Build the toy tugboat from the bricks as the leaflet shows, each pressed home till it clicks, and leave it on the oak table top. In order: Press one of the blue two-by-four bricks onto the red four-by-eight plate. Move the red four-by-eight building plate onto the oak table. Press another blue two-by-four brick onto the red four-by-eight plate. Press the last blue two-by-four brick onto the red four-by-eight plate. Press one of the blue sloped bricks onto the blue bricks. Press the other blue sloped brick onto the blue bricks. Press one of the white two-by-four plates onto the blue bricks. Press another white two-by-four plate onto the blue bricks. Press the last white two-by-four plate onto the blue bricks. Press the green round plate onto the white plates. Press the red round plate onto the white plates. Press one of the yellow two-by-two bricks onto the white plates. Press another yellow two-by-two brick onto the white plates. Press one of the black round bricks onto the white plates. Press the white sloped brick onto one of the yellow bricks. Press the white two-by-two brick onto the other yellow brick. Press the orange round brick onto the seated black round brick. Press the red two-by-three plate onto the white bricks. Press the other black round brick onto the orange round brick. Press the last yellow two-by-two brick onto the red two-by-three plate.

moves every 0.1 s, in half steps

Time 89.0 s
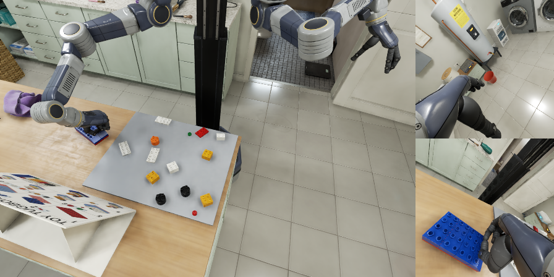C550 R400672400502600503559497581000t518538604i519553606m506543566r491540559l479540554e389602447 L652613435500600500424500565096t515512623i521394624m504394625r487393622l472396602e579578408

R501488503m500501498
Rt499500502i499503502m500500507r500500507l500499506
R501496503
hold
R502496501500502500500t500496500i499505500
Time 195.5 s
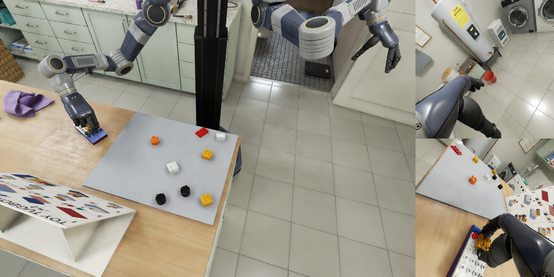C550 R391666402493599491575500434026t513525624i523566625m505567625r490542556l478542551e405646481 L653614436500600499424500565096t515512623i521394624m504394625r487393622l472396602e579578408

hold
R497528501
R497520501
hold
hold
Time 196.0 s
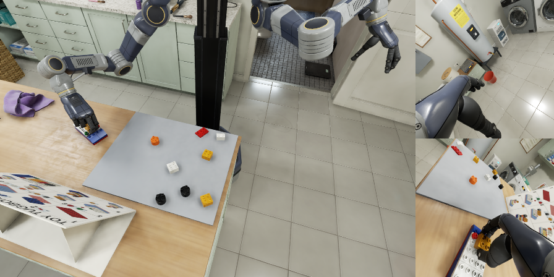C550 R391666402493599493575500434026t513525624i523566625m505566625r490542556l478542551e405646481 L653614436500600500424500565096t515512623i521394624m504394625r487393622l472396602e579578408

R499520502
hold
Rt504528491i499485495m500488495r500501499
R499518502t504530490i498484495m500487495
hold
R499526502t505531489
R499534502
R499536502
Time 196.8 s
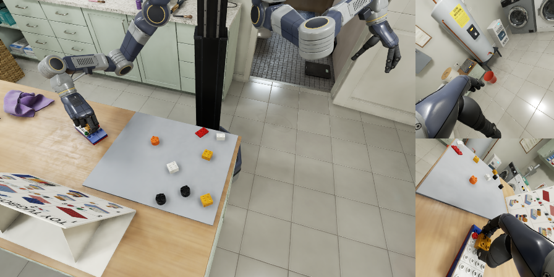C550 R391666402492599492575500434026t513526623i523566626m506567624r490543556l478542551e405646481 L653614436500600499424500565096t515512623i521394624m504394625r487393622l472396602e579578408

hold
hold
R498534499
R498526499e502502505
R500518500
R500516500
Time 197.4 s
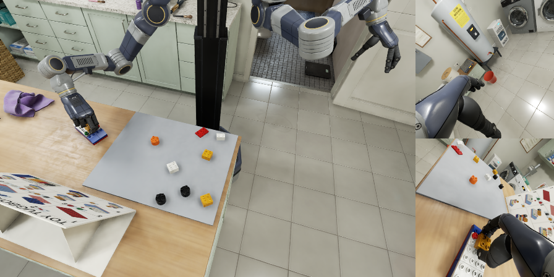C550 R391666402493599493575501434026t513526623i523566626m506567624r490543556l478542551e404645481 L653614436500600499424500565096t515512623i521394624m504394625r487393622l472396602e579578408

R499514502
hold
hold
R499508502t502516496i499491498m500493498
R499500502t500501500i500499500m500499500
Rt500498500i500501500m500501500
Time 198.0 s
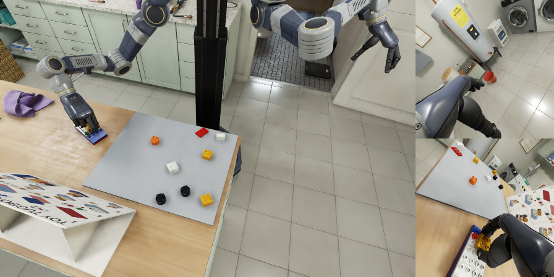C550 R391666402494600493575500434027t514525624i523567626m506567625r490543556l478542551e404645481 L652613436500600500424500565096t515512623i521394624m504394625r487393622l472396602e579578408

R499500502t500498500i500503500m500503500
R499498502t500497500i500504500m500504500
R499496502t500493500i500508499m500507500r500499502l500499501
R502488501t501494500r501497503l501497503
R502480501t501497500r500498506l500499504
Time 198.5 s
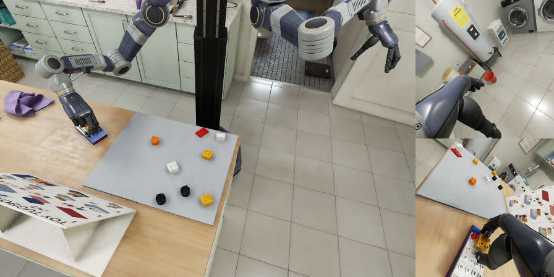C550 R391665402495600493575499434041t514518624i523574625m506574625r490541557l478541552e404645481 L652613436500600500424500565096t515512623i521394624m504394625r487393622l472396602e580578408

R501478503r500499504l500499503
R501480503i501500500r500500503l500501504
R499480502t501500501r500500502l501499504
R499480502r500500502l501499504
R501486503r500500502
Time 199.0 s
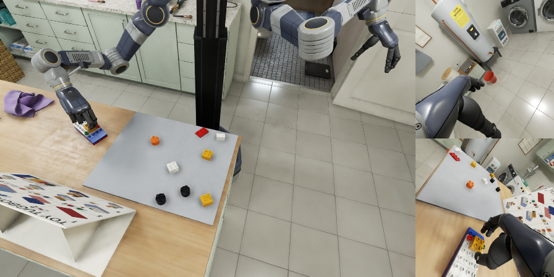C550 R391659402495600493576499434043t515517624i524576625m506575625r490540563l479539558e402643480 L652613436500600500424500565096t515512623i521394624m504394625r487393622l472396602e580578408

Rr500500502
Rr500500502
Rr500500502
Rt500505500i500496501m500497501
R499500502501500498500t500506500m500496501
R499502502501500496500i500495500m500496500
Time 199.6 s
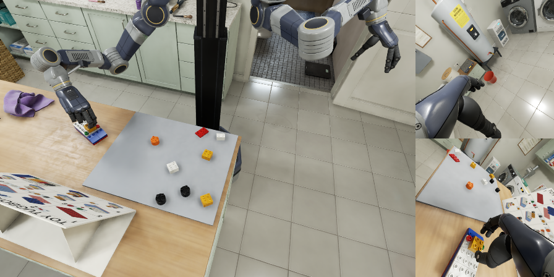C550 R391659402495600493576499434037t515521625i524573626m506573626r490540566l479539560e401642480 L652613436500600500424500565096t515512623i521394624m504394625r487393622l472396602e580578408

R499502502500500496500t500505500i500493500m500494500
R499500502500498496500t500505500i500493500m500494500
R499500502t500505500i500494500
R500500500501500496500t500505500i500493500m500494500
R500500500500500496500t500505500i500493500m501494500
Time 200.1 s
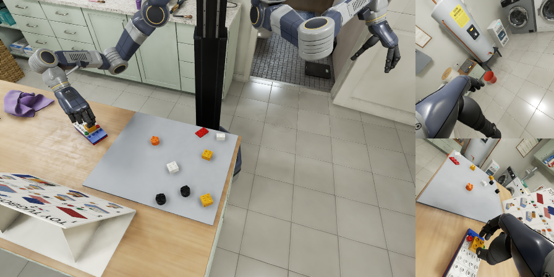C550 R391659402499600494576497435021t515528625i524563626m506565626r490540566l479539559e401642479 L652613436500600500424500565096t515512623i521394624m504394625r487393622l472396602e580578408

R497500501500498496500t500505500i500493500m501494500
R497502501501498496500t500506500m500494500
R499500502501500496500t500506500m500495500
R501500503500500496500t500503499i499498499m500498499
R499500502500498496500t500508497i499495498m500495498r500500498l500500499
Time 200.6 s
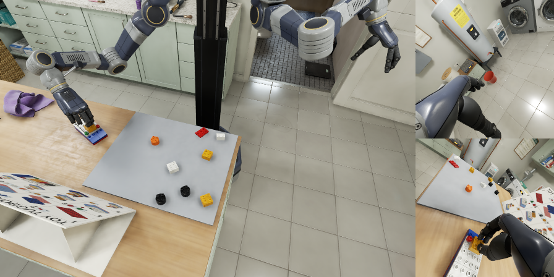C550 R391660401504600494576494436005t516536625i524556626m507557625r490540566l479539559e401641478 L652613436500600500424500565096t515512623i521394624m504394625r487393622l472396602e580578408

R499500502501498496500t499502500i500499500m500499500r499500500l501500500
R499502502501500496500i500501501r500500501l500500501
R499504502r500500501l500500501
R502506501t500499500i500501500
R502514501
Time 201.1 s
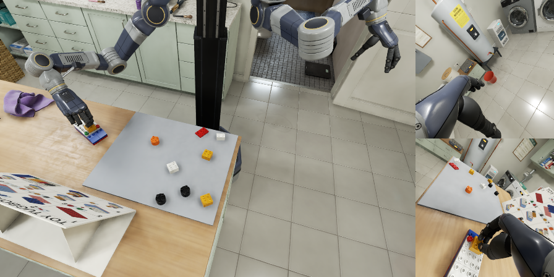C550 R390660401506600495576492436002t515538624i523555626m507555625r490540566l479539560e400641478 L652613436500600500424500565096t515512623i521394624m504394625r487393622l472396602e580578408

R501522503
R501526503
R502530501
Rt502498501
Rm500501500
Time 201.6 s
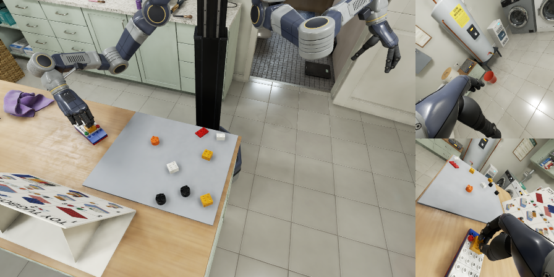C550 R390661402505600494576492436002t513539624i523556625m506555625r490540566l479539560e401642478 L653614436500600499424500565096t515512623i521394624m504394625r487393622l472396602e579578408

R501520498t503498501
R501510498
R500502500t503497502e495496502
R502494501t503497502
hold
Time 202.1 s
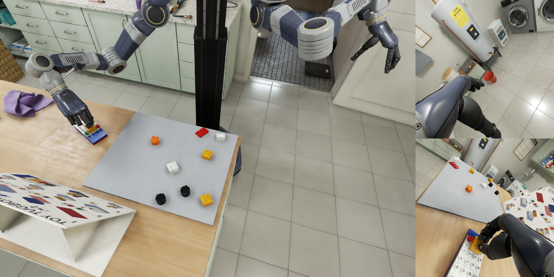C550 R390661401506600495577493436004t516537625i524556625m506556625r490540566l479539560e400641478 L652613435500600500424500565096t515512623i521394624m504394625r487393622l472396602e579579408

Rt501499500
Rt499501499
Rt498502499
R499498502
hold
R501496503
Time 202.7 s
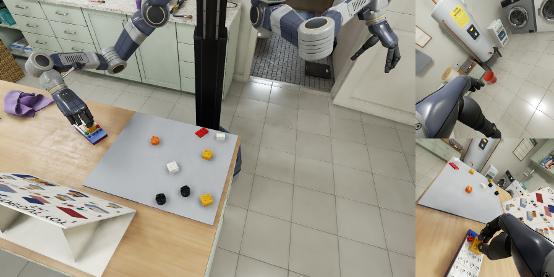C550 R390660401506600495576492436003t515538625i524556625m506556625r490540566l479539560e400641478 L652613436500600500424500565096t515512623i521394624m504394625r487393622l472396602e580578408

hold
hold
R499502502
R499506502
R501514503
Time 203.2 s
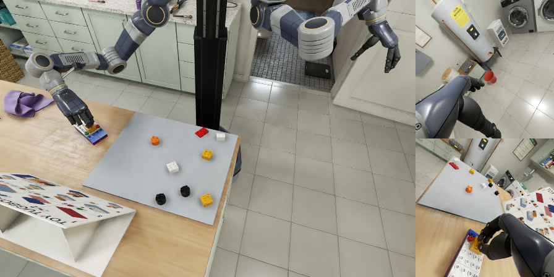C550 R390661402506600495576492436003t515538624i524556625m506556625r490540566l479539560e400641478 L652613436500600500424500565096t515512623i521394624m504394625r487393622l472396602e580578408

R501520503
R502528501
R503534499
R501536498t501498501
R501534498t502498501
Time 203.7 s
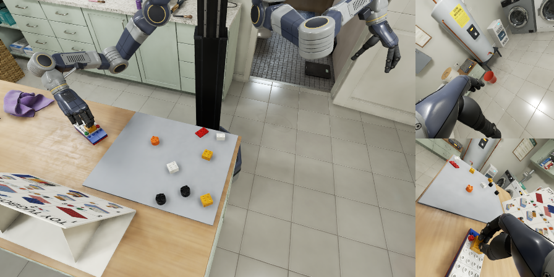C550 R390661402505600493576492436002t514539624i523556625m506556625r490540566l479539560e401642478 L653614436500600499424500565096t515512623i521394624m504394625r487393622l472396602e579578408

R501524498503498497500t502497501
R501512498
R501502498t503497501
R503494499
R502494501
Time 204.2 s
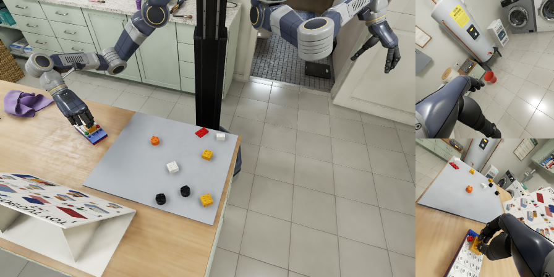C550 R391661401506600495577492436004t516537625i524556625m506556625r490540566l479539560e400641478 L652613435500600500424500565096t515512623i521394624m504394625r487393622l472396602e579579408

hold
Rt499501500
hold
hold
hold
R501498503
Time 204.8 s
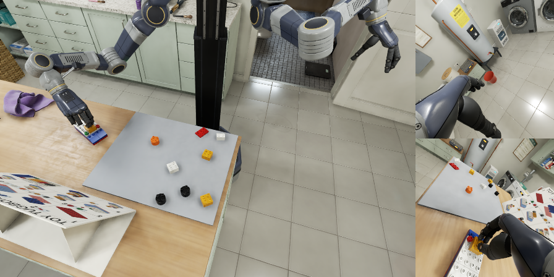C550 R391660401506600495577492436004t516538625i524556625m506556625r490540566l479539560e400641478 L652613436500600500424500565096t515512623i521394624m504394625r487393622l472396602e580578408

R501496503
hold
R499500502
R499506502
R502516501
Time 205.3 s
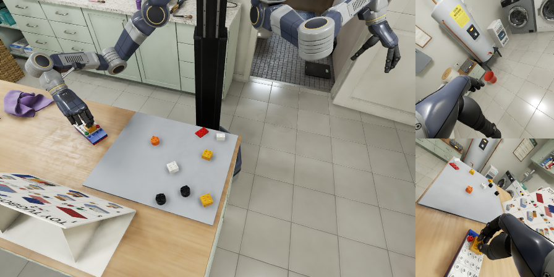C550 R390661401506600495577492436003t516538625i524556625m506556625r490540566l479539560e400641478 L652613436500600500424500565096t515512623i521394624m504394625r487393622l472396602e580578408

R501524503
R502530501t499500500
R503538499
R501540496
R501538496t501498501
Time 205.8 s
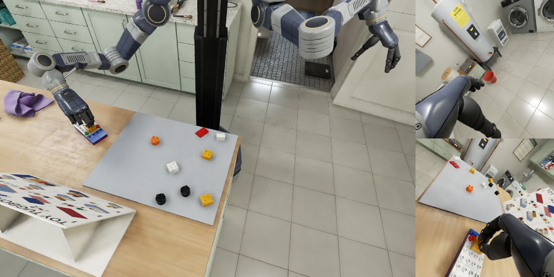C550 R390661402505600493576492436002t514539624i523555625m506556625r490540566l479539560e401642478 L653614436500600499424500565096t515512623i521394624m504394625r487393622l472396602e579578408

R501526496
R501514496t502497501
R501504496e495496502
R501496498
R502494501
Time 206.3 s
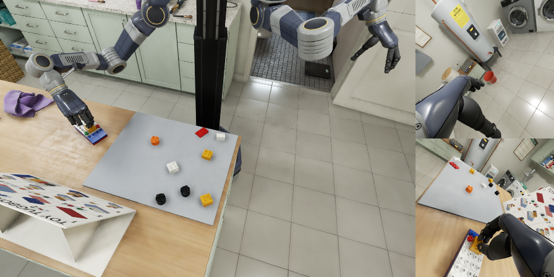C550 R391661401506600495577492436004t516537625i524556625m506556625r490540566l479539560e400641478 L652613435500600500424500565096t515512623i521394624m504394625r487393622l472396602e579579408

hold
Rt499501500
hold
hold
R499500502
R509494499500502500500t500492500i500508500m500508500
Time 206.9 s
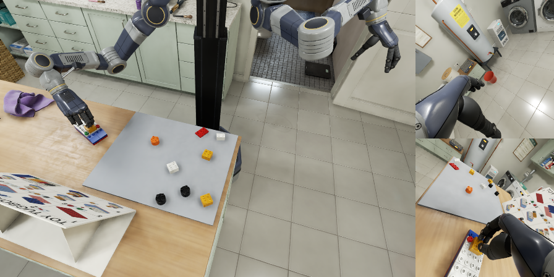C550 R391660401506600495577492436003t515538625i524556625m506556625r490540566l479539560e400641478 L652613436500600500424500565096t515512623i521394624m504394625r487393622l472396602e580578408

R525482497500508500500t500484500i500513500m500516500
R549480491499516502500t500481500i500518500m500517500
R575490484501524503500i500514500m500513500
R594496478502530501500
R601498477500534500500
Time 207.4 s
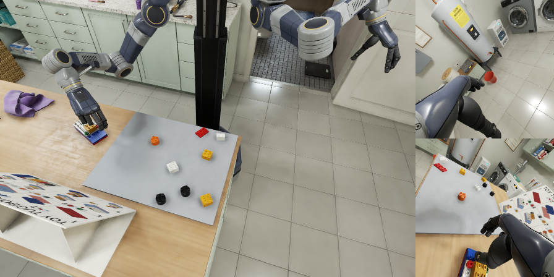C550 R406657398504600495564494424043t515518625i524576625m507576625r490540566l479539560e407648479 L652613436500600500424500565096t515512623i521394624m504394625r487393622l472396602e580578408

R604498476500534500500i500501500e548532499
R604500476502534501500
R601500477502534501500
R603498477500532500500
R603498477500532500500
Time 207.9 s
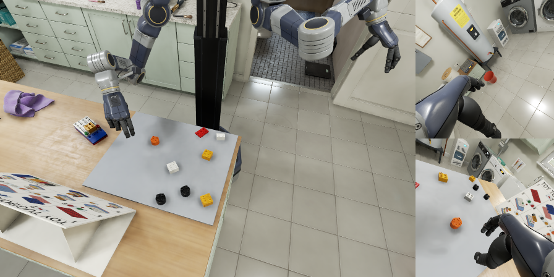C550 R435657391502600496537495407045t515517625i524576625m507577625r490540566l479539560e420655476 L652613436500600500424500565096t515512623i521394624m504394625r487393622l472396602e579578408

R601500477502534501500
R601500477502534501500e512498451
R602498475502534501500e507490438
R601498477501534498500e512486425
R601500477501534498500
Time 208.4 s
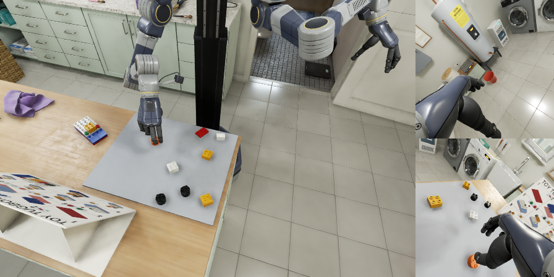C550 R463657384500600497506497400045t515517625i524576625m507577625r490540566l479539560e424654461 L652613436500600500424500565096t515512623i521394624m504394625r487393622l472396602e579578408

R601500477503534499500
R602498475501534498500
R602500475500534500500
R603500477502534501500e573460415
R596504479501532498500e576462431
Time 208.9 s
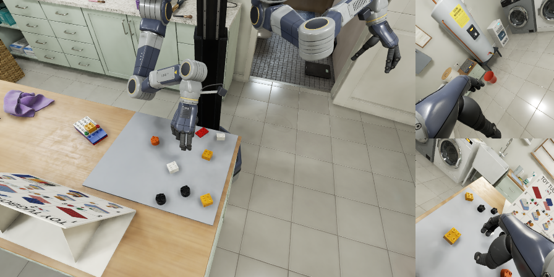C550 R492657377499600500473499404045t515517625i524576625m507577625r490540566l479539560e440646436 L653613436500600500424500565096t515512623i521394624m504394625r487393622l472396602e580578408

R582514482501528498500e571472454
R557528490501518498500
R525538497499508497500
R504536501
hold
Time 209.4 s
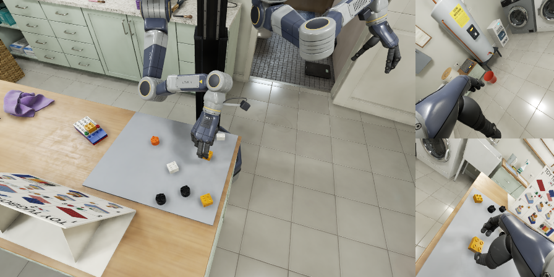C550 R505665374500600500459500409045t515517625i524576625m507577625r490540566l479539560e451644432 L653614436500600500424500565096t515512623i521394624m504394625r487393622l472396602e580578408

R497502501
R499500502
hold
hold
hold
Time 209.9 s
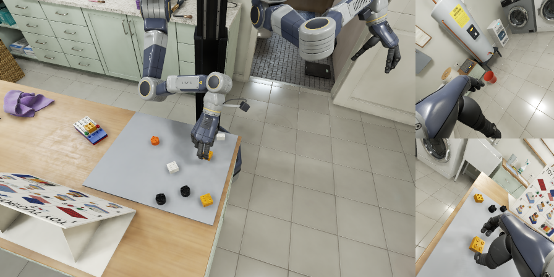C550 R505666374500600500459500409045t515517625i524576625m507577625r490540566l479539560e451644432 L653614436500600500424500565096t515512623i521394624m504394625r487393622l472396602e580578408

R495498502
hold
hold
hold
R499508504
R497518503
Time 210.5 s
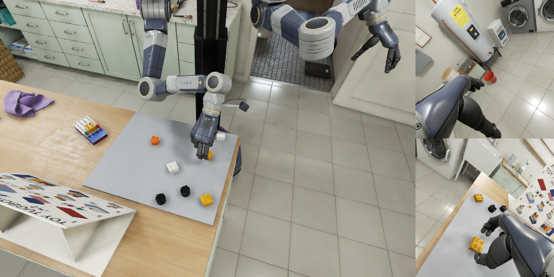C550 R505666374500600500459500409045t515517625i524576625m507577625r490540566l479539560e450644433 L653613436500600500424500565096t515512623i521394624m504394625r487393622l472396602e580578408

R497522501
R497518501
R497514501
R499508502
R499502502500500500500
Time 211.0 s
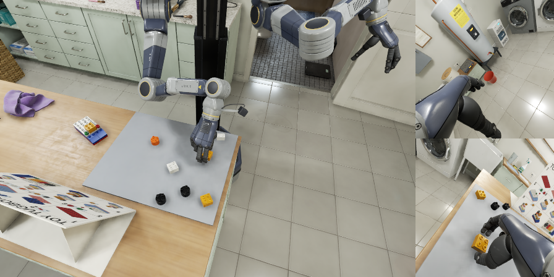C550 R504671374500600500459500409045t515517625i524576625m507577625r490540566l479539560e450646435 L653613436500600500424500565096t515512623i521394624m504394625r487393622l472396602e580578408

hold
hold
Rt500506500i500495500m500495500
hold
Rt500506500i500495500m500495500
Rt500506500i500495500m500495500
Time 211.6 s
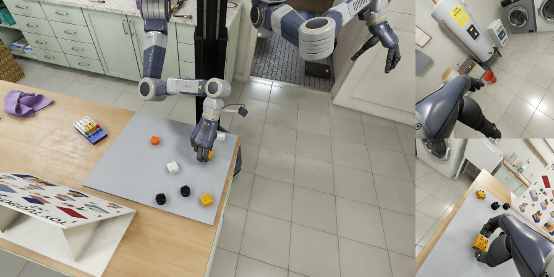C550 R504671374500600500459500409034t515523625i524572625m507572625r490540566l479539560e450646435 L653613436500600500424500565096t515512623i521394624m504394625r487393622l472396602e580578408

Rt500505500i500495500m500495500
Rt500505500i500495500m500495500
Rt500505498i500498499m500498499
Rt501515496i499494499m499495498r500501498l500500498
Rt502524492i499490497m499491496r500500497l501500497
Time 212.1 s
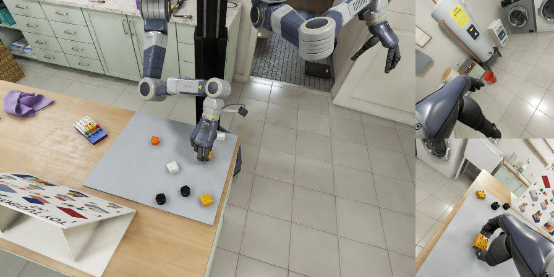C550 R504671374500600500459500409028t515526624i524568625m506569625r490540566l478539560e450646435 L653613436500600500424500565096t515512623i521394624m504394625r487393622l472396602e580578408

Rt503525492i498488497m499489496r500500497
R499486504i498487496m500488495r500500497l501501497
R499464504r500500497
R485444505t502524492m500488496r500500497l501500498
R462434511500502500500r500500497l500500498e483484483
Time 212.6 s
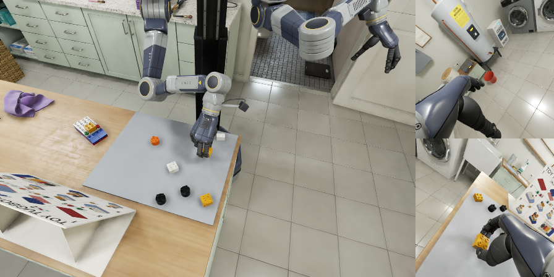C550 R503664375500600500459500409026t515527624i523568625m506568625r490540561l479540555e450644433 L653614436500600500424500565096t515512623i521394624m504394625r487393622l472396602e580578408

R435446518500506500500e465494497
R413472526500506500500r500501497l500500498
R399492530500506500500
R396498531502506501500l500501498
R398500532502506501500e451524556
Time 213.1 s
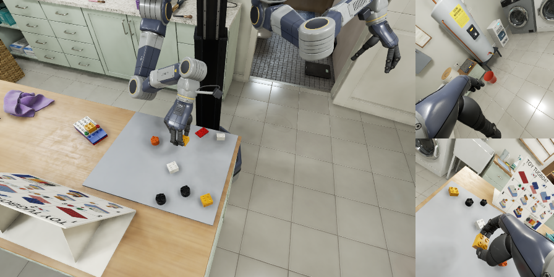C550 R480657381501600500455500411026t515527624i523568625m506568625r490541557l479540552e437649440 L652613436500600500424500565096t515512623i521394624m504394625r487393622l472396602e580578408

R399500530500508500500r499501499e454522559
R399500530499508502500
R399500530501506503500r500501499l500501499
R397498529502506501500
R396498531500508500500e483516566
